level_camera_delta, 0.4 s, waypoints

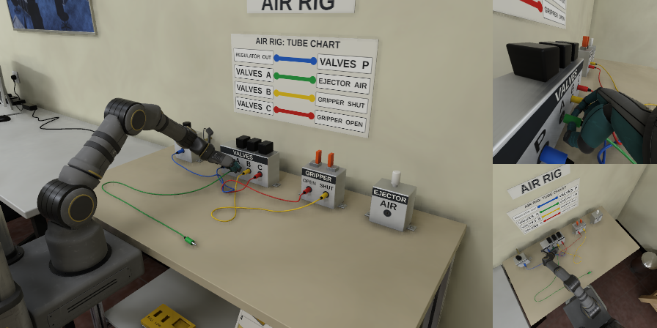R -52 563 1249, 42 78 46, 74 0 -67, 3, tips 13 27 91, 16 46 93, 5 38 54. Base. Camera 602, -1 40 92, 100 3 0

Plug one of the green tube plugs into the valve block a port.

R507500512500500500497t505520488i505477481m500500500 B500500500
